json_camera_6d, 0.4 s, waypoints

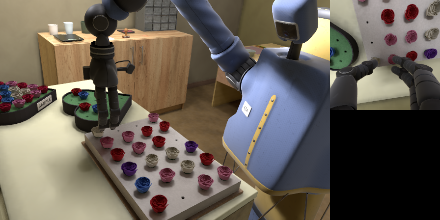R -169 25 736, -6 90 43, 39 42 -82, 36, tips 0 -30 177, 15 28 178, -15 28 178. Base. Camera 1256, 8 -89 -44
{"arm": {"position": [-0.169, 0.025, 0.736], "rotation": [0.919, -0.115, 0.376, 0.388, 0.420, -0.821], "gripper": 0.036, "thumb": [0.000, -0.030, 0.177], "index": [0.015, 0.028, 0.178], "middle": [-0.015, 0.028, 0.178]}, "base": [0.000, 0.000, 0.000]}

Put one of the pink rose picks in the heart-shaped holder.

{"arm": {"position": [-0.161, 0.050, 0.720], "rotation": [0.927, -0.096, 0.361, 0.367, 0.414, -0.833], "gripper": 0.036, "thumb": [0.000, -0.030, 0.177], "index": [0.015, 0.029, 0.178], "middle": [-0.015, 0.028, 0.178]}, "base": [0.000, 0.000, 0.001]}
